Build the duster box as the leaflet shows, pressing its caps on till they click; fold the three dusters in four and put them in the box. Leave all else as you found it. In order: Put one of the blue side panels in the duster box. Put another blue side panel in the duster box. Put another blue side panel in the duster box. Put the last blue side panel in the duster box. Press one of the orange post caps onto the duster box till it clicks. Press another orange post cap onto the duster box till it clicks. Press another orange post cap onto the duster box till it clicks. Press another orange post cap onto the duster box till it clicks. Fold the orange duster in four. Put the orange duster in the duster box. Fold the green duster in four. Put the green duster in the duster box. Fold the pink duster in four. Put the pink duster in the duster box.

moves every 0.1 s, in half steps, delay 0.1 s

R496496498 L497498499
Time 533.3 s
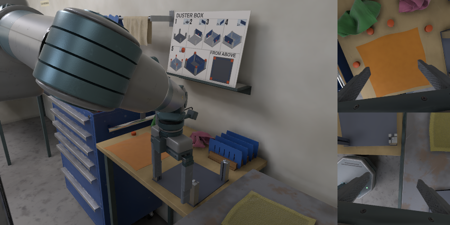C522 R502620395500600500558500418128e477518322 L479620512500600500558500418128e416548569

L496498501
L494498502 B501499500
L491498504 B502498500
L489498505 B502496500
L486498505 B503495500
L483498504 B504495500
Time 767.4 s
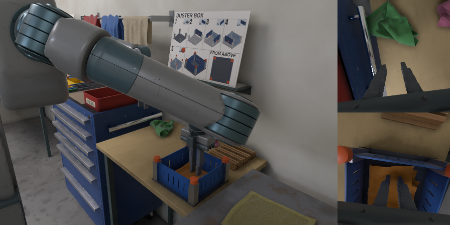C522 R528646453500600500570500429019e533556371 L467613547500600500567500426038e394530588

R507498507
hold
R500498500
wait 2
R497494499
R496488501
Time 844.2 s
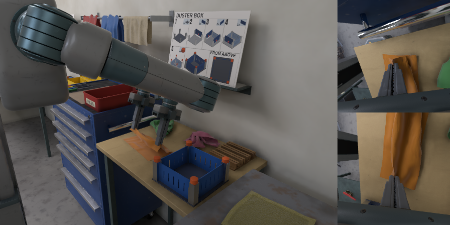C522 R489639493473593476575536555002e524559428 L456638533473593476575536555002e409532582

R485518486 L483524485
R487520487 L485522486502500499500
R488522489504500495500 L489522491504500495500
R492522491509500492500 L490522492509500492500
R495522493516500484500 L495522496514500485500e498496501
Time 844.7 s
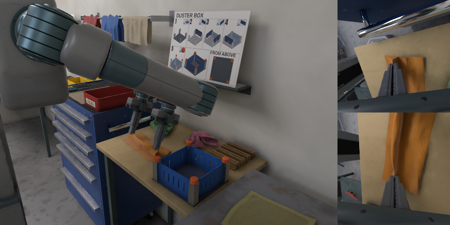C522 R486643491472592474575538554002e523562427 L453643530472593475575538555002e408535582

R499520498520500479500 L498520497520500479500
R502518499524500474500 L503516501524500474500
R504516502527500472500 L504514499526500470500
R504510502525500473500 L506510501524500471500
R504508502522500475500 L506508501522500473500
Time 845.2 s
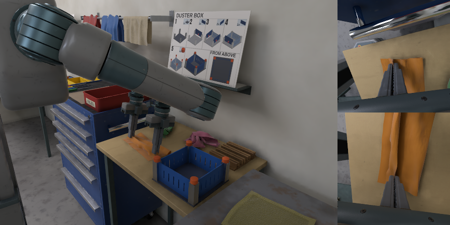C522 R486648491486598487579518559002e525563422 L452648531486598488579519558002e407534583

R504506502518500480500e505500487 L506504501517500479500
R503506501513500487500 L504502499511500485500
hold
hold
L499498498
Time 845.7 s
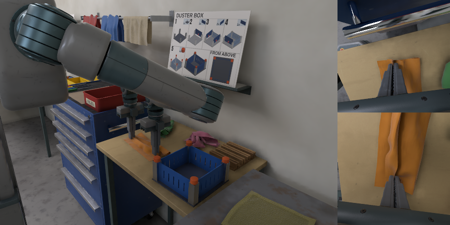C522 R486649492499600500580501560002e526563419 L454649531500600499580501559002e405535583

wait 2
R499498496 L499496498
R499496496 L498494497
R498492494 L495490496
R494490492 L493488493
R490488490 L489486491
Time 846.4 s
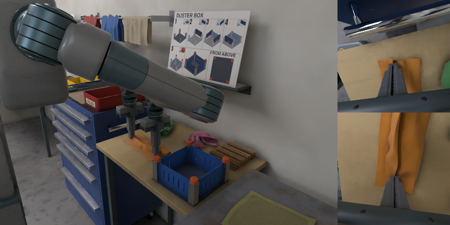C522 R486648491500600500580500560002e526563418 L453648531500600499580500560002e405535584

R487488487 L487488487
R485490486 L485492486
R483496485 L483496485
R484500484 L483500485e505502497
R485504486 L484504487
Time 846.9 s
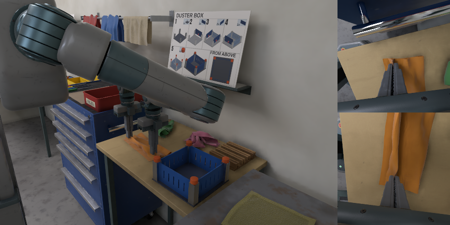C522 R484647489500600500580500560002e526563417 L450647528500600499580500559002e403535584

R489508488 L488508489
R492510491 L492510491
R494512495 L495512493
R498512497 L498512497
R499510498
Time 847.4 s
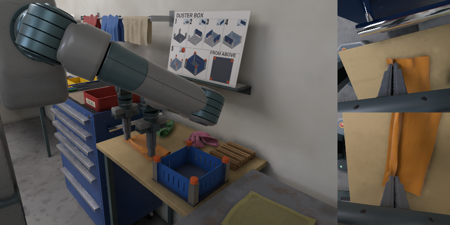C522 R482649487500600500580501560002e526565416 L448649527500600499580500560002e404536584

L499506498
R499502498
R499500498501500497500
hold
hold
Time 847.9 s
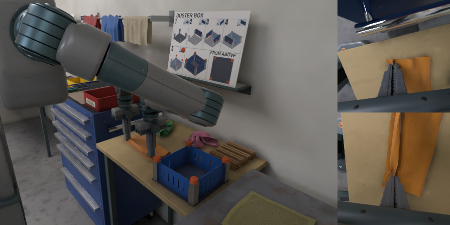C522 R482650487500600500580500560002e525565416 L448650527500600499580500560002e404537583

R499500498500500500500
hold
R502500499500500500510 L502502499500500500510
R506500501 L504500502
R508500504500500500508 L508500504500500500515
R509500506 L509500506
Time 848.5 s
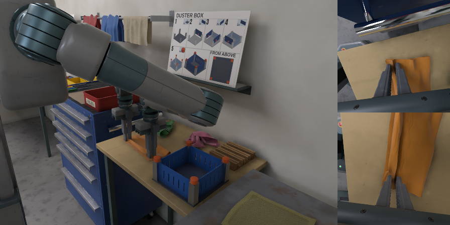C522 R482650487500600500580500560012e525565417 L449650527500600499580500560012e404537583

R509500506500500500507 L509500506502500499508
R509500506 L509500506
R508500504500500500508 L508500504500500500507
R508500504 L511500505
R508500504502500499507 L511500505500500500508
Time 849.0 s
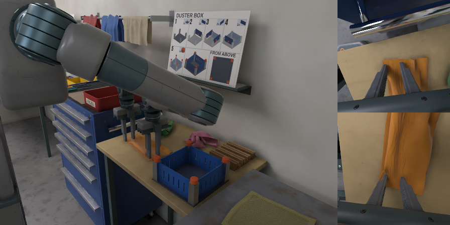C522 R484650489500600499580500560035e525565417 L450650529500600500580500560034e404537583

R509500506 L511500505
R508500504 L508500504
hold
hold
hold
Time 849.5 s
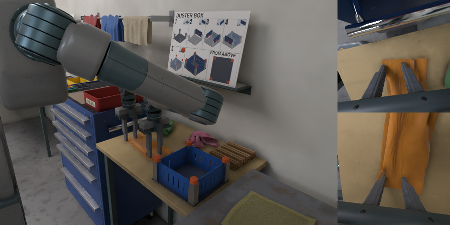C522 R485650490500600500580500560042e525564418 L452650530500600500580500560042e405536583

hold
L499500498502500499500
L499500498503500498503
L501500497505500497500
L502498499504500495505
L503498501
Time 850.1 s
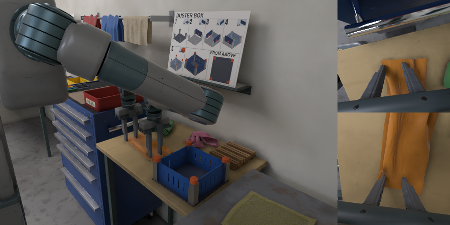C522 R486650490500600500580500560042e525564418 L453650530502600501580498559049e405537583

L504498502502500496509
R501500497500500500500 L507500503502500499500
L508500504500500500510
L509500506
L512498507500500500510
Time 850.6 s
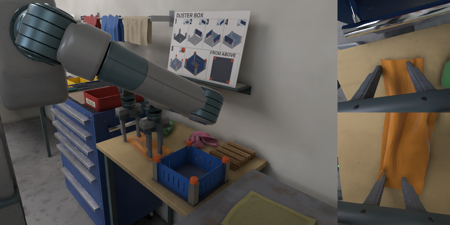C522 R486650490500600500580500560042e525564418 L454650531503600502580497560068e405537583

L512498507
L512498507500500500511
L512498507498500501500
L513498508498500501510e512492497
L513498508
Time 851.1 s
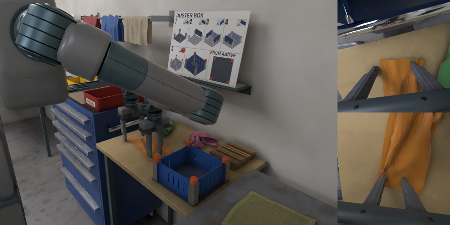C522 R486650490500600500580500560042e525564418 L456650533502600501580497560099e405536583

L510498508501500502507
L509498506
L509498506500500500506
L508498504
L505498504
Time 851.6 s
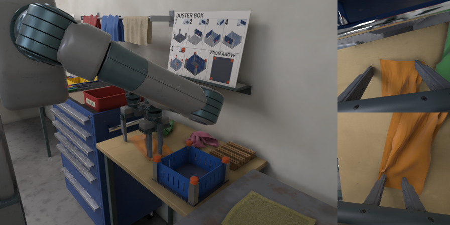C522 R486650490500600500580500560042e526564418 L459650534502600501580498559112e407535583

L504498502
hold
hold
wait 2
R499496498 L499496498
R499492498 L499490498
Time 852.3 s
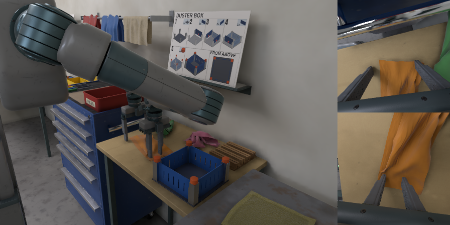C522 R486650490500600500580500560042e526564418 L459650535502600501580498559112e407535583

R499482498 L499482498
R499474498 L499472498500500500497
R502464496500504500500 L498464497
R505458494500508500500 L496458498501500502489
R512454489500514500500 L494454502501502502500
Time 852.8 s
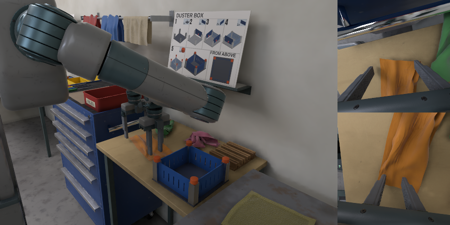C522 R486645490500600500581500559042e526563418 L459645535502600501580498559101e406532583

R517450486500522500500 L493450505500504500489
R525448480500530500500 L492448506498506501500e490458510
R529448475500536500500e521472471 L490446510498506501489
R532446473500540500500 L490444510
R534448472500542500503 L488444511501506502489
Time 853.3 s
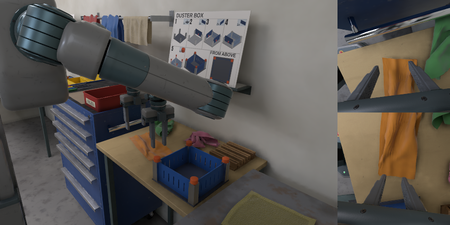C522 R491635487500600500591500542042e530558413 L458635537502600500582498557079e404525585

R535446473500542500500 L488444511501506502500
R534446472500540500500 L488444511499506503488
R532446473500540500500 L490444510498506501500
R532448473500540500500 L488446508498506501492
R530452477500538500500 L490450510500506500500
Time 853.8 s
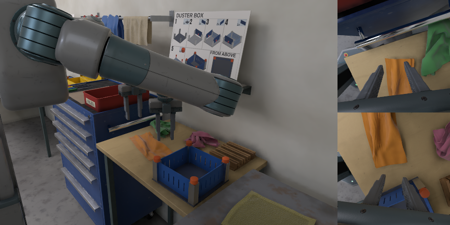C522 R498624481500600500599500514045e534553405 L456623539501600500585499553048e399517588

R529458478500534500500 L490456507500506500497
R520466484500526500500 L492466506
R514476485500518500500 L495476503
hold
R502494496 L497492499
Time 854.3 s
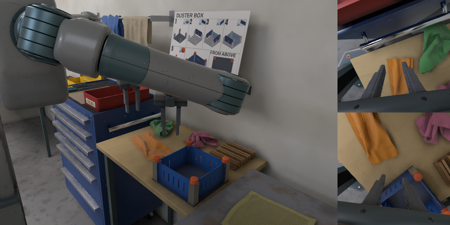C522 R503617478500600500600500493045e536549400 L454616541501600500586499551045e394512589

hold
hold
hold
R494502502500504500500 L499498498498500501500
R490506510500510500500 L497496499497500499500
R480514521500518500500 L497492502493500497500
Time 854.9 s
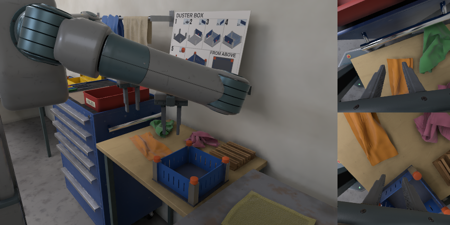C522 R503616478500600500600500492045e536549400 L454615541500600500586500551045e394511589

R471520532500526500503 L493490505491500494500
R461526542500534500500 L490486507487500492500e452496511
R456530549499540498500 L488484508483500490500
R453534552499542498500 L488484508483500490500
R452536554500544500500 L488484508483500490500
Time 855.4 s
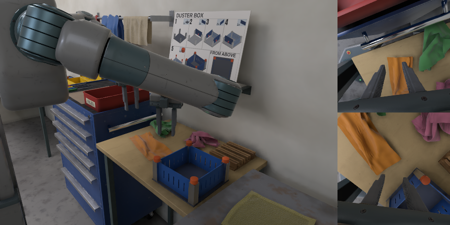C522 R497621485500600500596500472048e533555408 L453613542504600492586500551045e386511591

R452536554502544499500 L488484508483502490500
R452536554502546499503 L490482507483500490500
R452536554502546499500e460536559 L491482508483500490500
R450536554502544499500 L491482508482500491500
R452536554503544501500 L491482508482500491500
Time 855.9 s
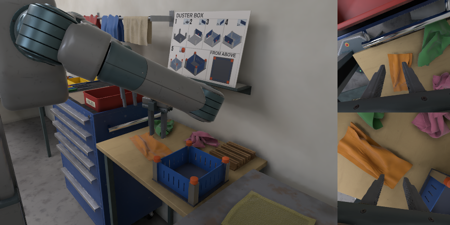C522 R488629497500600499582499443051e525564421 L451610545512597480586500551045e373512592

R452536554503544501500 L490482507483500490500
R456534552500544500500 L489482505483500490500
R456534549500540500500 L490482507483500490500
R462532540502534499500 L492484506487500492500
R472532529502526499500 L495486503490500492500
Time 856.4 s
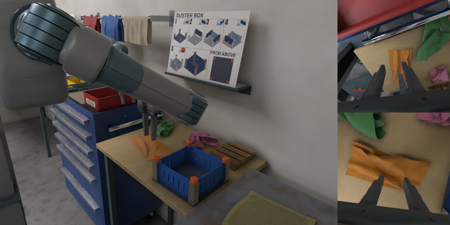C522 R478637509500600499560499420051e515571433 L449607547519593468586500550045e361514593

R482528517502518499500
R491526508 L498494497
R497526502
R499524498
R499524498 L499498498
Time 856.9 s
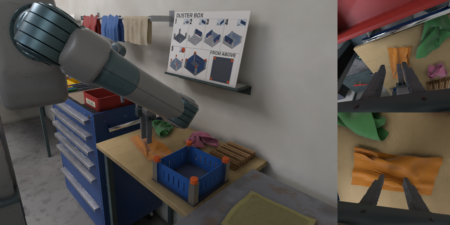C522 R474643513500600499549499413051e509576436 L448605548522591464586500550045e357515592

R501524497
R499522498
R498520497
R498514497
R501510497
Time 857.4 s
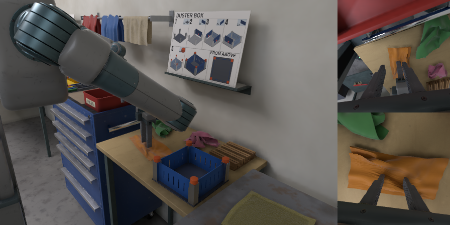C522 R474649513500600500549499413051e508578435 L448605548522591464586500551045e357515592

hold
hold
R501500497
hold
hold
R501500497500500500490
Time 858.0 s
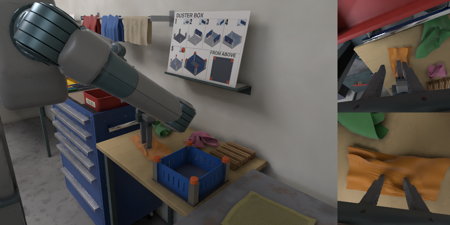C522 R474650513500600500550500413051e507579435 L448605548522591464586500551045e357515592

R501500497500500500490
R501500497500500500505
R501500497500500500504
hold
hold
R499500496500500500490
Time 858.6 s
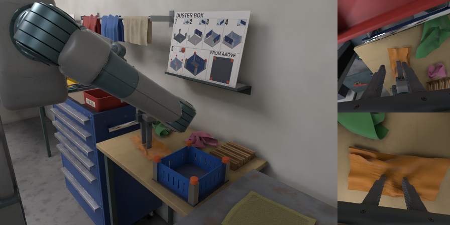C522 R474650513500600500550500413045e507579435 L448605548522591464586500550045e357515592

R499500496500500500490
R499500496500500500503
hold
R501500497500500500490
R499500498500500500490
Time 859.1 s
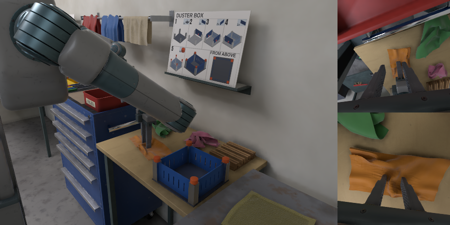C522 R474650513500600500550500413038e507579435 L448605548522591464586500550045e357515592

hold
R501500497500500500504
R501500497500500500495
R499500496500500500490
hold
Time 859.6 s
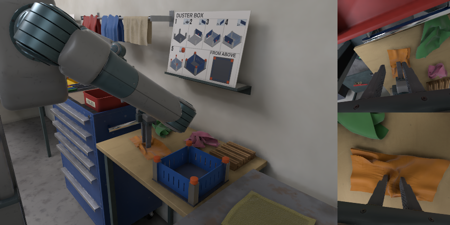C522 R474650513500600500550500413024e507579435 L448605548522591464586500550045e357515592

R499500496500500500503
R501500497500500500494
R499500498500500500490
hold
R498500497500500500503
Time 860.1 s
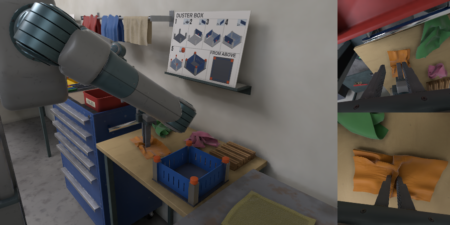C522 R474650513500600500549500413016e507579435 L448605548522591464586500551045e357515592

R499500496500500500495
hold
hold
hold
R499500498500500500494
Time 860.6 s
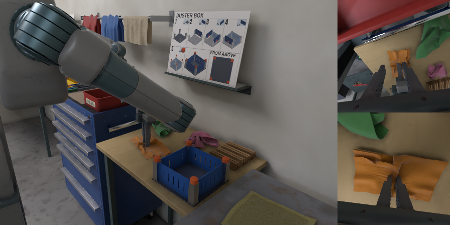C522 R474650513500600500549500413011e507579435 L448605548522591464586500551045e357515592

R499500498500500500494
hold
hold
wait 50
R499496496e505492504
R499492496
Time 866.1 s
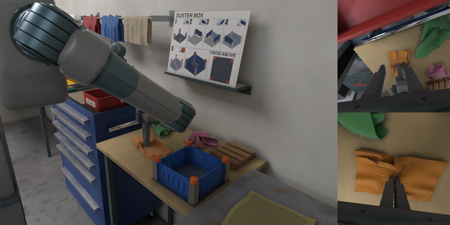C522 R474650513500600499549500413003e507579435 L448605548522591464586500550045e357515592

R501484497
R499476498
R499468498
R498464497
R501460497
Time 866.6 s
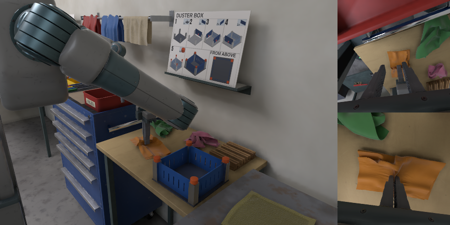C522 R474646513500600500549500413003e509577436 L448605548522591464586500550045e357515592

R501458497
R501456494500498500500
R500454493
R504450488500496500500
R504446485500494500500
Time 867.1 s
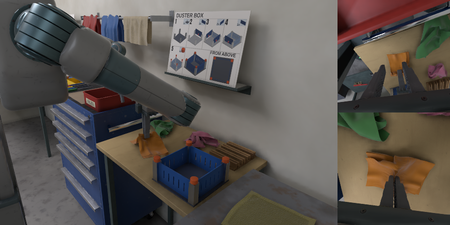C522 R474637513500600500550500414003e511573436 L448605548522591464586500551045e357515592

R506442484500492500500
R506442481500492500500
R505442479500492500500
R507442475500490500500e527464496
R511444473500490500500e534450493
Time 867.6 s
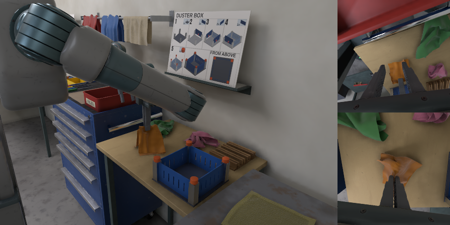C522 R475626509500600500555500416003e515569435 L448605548522591464586500550045e357515592

R513448467500490500500e541440489
R517452457500490500500e540448477
R521456449500490500500e538460467
R522460444498490501500
R524462440498490501500
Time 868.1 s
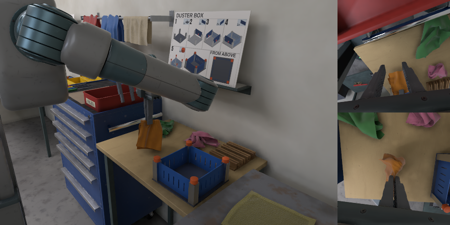C522 R479616502500600500561500421003e523559431 L448605548522591464586500550045e357515592

R525462441500490500500e536460454
R527462440500490500500e540444453
R526462439500490500500e538448450
R524464440498490501500e532458451
R522466444498490501500
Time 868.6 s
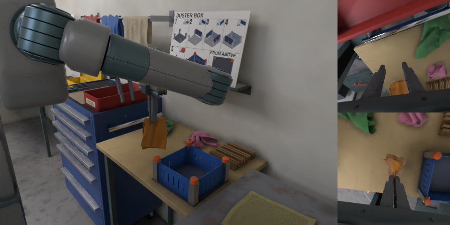C522 R484608490500600501566500425003e531550421 L448605548522591464586500550045e357515592

R520470452498492501500
R514476461500494500500
R512484472499496498500
R506490484
hold
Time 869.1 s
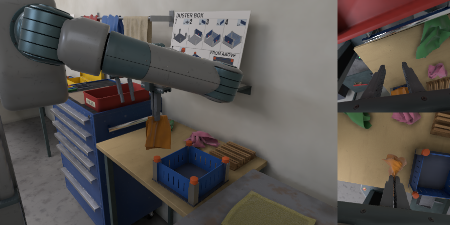C522 R488603482500600500570500429003e535545412 L448605548522591464586500550045e356515592

hold
R499498496
hold
hold
hold
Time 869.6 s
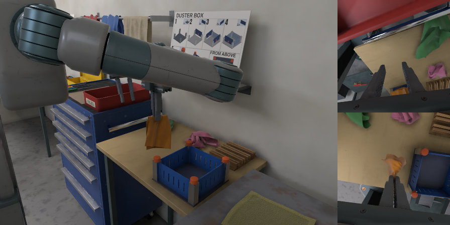C522 R488603481501600500570499429003e535545412 L448605548522591464586500551045e356515592

hold
hold
hold
hold
hold
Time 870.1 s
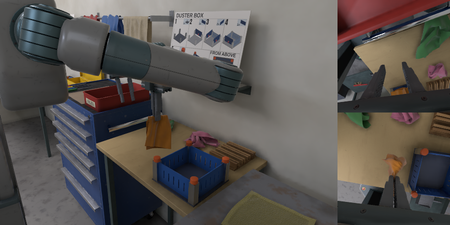C522 R488603481501600500570499429003e535545412 L448605548522591464586500550045e356515592

hold
hold
hold
hold
hold
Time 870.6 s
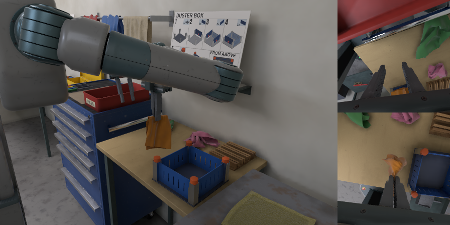C522 R488603481501600500570499429003e535545412 L448605548522591464586500550045e356515592

hold
hold
R503502493
R508508490
R515516483
R520522476
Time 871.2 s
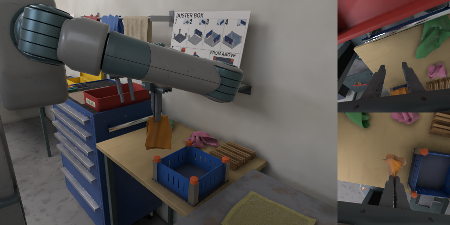C522 R489603481501600500570499429003e535545411 L448605548522591464586500550045e356515592

R527530469
R532534466
R533534463
R534532462
R534526462
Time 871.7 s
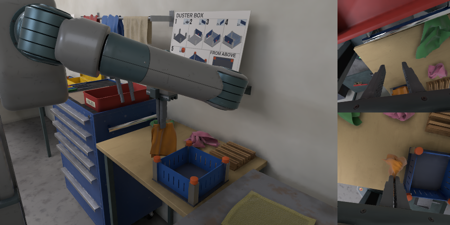C522 R494609475500600500570499429003e536548402 L448605548522591464586500550045e356515592

R534522462
R534520462
R534522462
R534522465
R532524466
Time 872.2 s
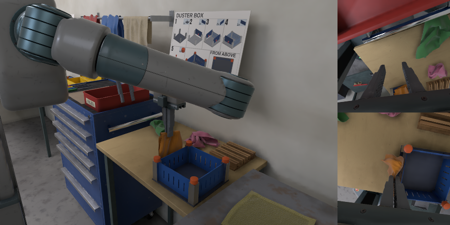C522 R502615468500600500570499429003e537549391 L448605548522591464586500551045e356515592

R531526467
R530528465
R530528465
R530528465
R529530468
